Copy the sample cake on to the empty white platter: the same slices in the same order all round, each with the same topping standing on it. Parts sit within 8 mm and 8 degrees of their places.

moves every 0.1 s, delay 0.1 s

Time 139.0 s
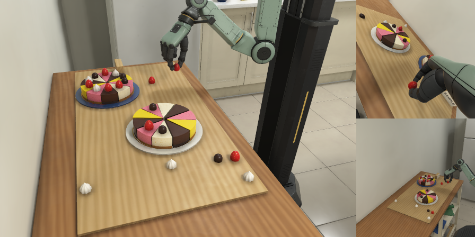C533 R500621525500600502426501433010t519536649i521577650m508553583r486550574e589612551

R500497452
R500497452
R500498450
R500499448
R500501446
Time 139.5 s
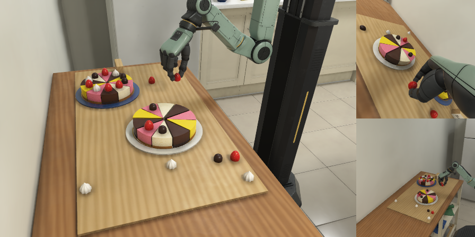C533 R500620498500600501426501433010t519536649i521577650m508553583r486550574e583612550

R500502443
R500503441
R500505441
R500509452
R500512466
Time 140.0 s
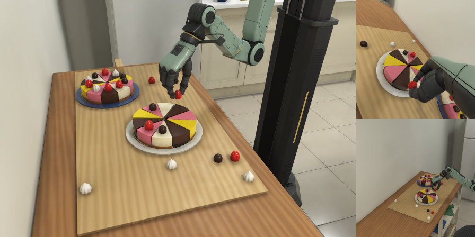C533 R500623468500600502426501433010t519536649i521577650m508553583r486550574e573611540

R500513481
R499513494
R499509500
hold
R500501500
